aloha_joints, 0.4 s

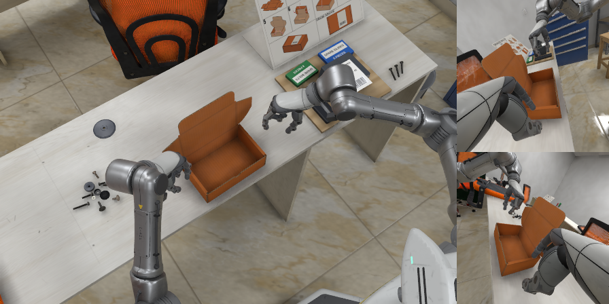R joints 52 49 -36 113 76 -65 14, 646 -101 143, -3 24 -97, 62 77 17, 31, tips 13 18 135, 16 84 135, 7 47 80, -11 44 71. L joints 45 39 -10 100 83 -97 -12, 645 216 130, -16 -14 -98, -47 88 -5, 14, tips 15 -29 133, 17 -71 135, 7 -47 80, -11 -43 71. Torso joints 575. Base. Camera 120 372 1302, 41 -24 -88, -52 -86 -1
[0.785, 0.685, -0.172, 1.752, 1.448, -1.687, -0.201, 0.14, 0.015, -0.029, 0.133, 0.017, -0.071, 0.135, 0.007, -0.047, 0.080, -0.011, -0.043, 0.071, 0.904, 0.854, -0.622, 1.972, 1.327, -1.143, 0.244, 0.30, 0.013, 0.018, 0.135, 0.016, 0.084, 0.135, 0.007, 0.047, 0.080, -0.011, 0.044, 0.071, 0.575, 0.000, 0.000, 0.000]

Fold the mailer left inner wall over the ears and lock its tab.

[0.856, 0.613, -0.304, 1.660, 1.471, -1.728, -0.535, 0.17, 0.015, -0.027, 0.134, 0.017, -0.074, 0.136, 0.007, -0.046, 0.080, -0.011, -0.043, 0.072, 0.904, 0.854, -0.622, 1.973, 1.327, -1.142, 0.245, 0.30, 0.013, 0.018, 0.134, 0.016, 0.084, 0.135, 0.007, 0.047, 0.080, -0.011, 0.044, 0.071, 0.575, 0.000, 0.000, 0.000]
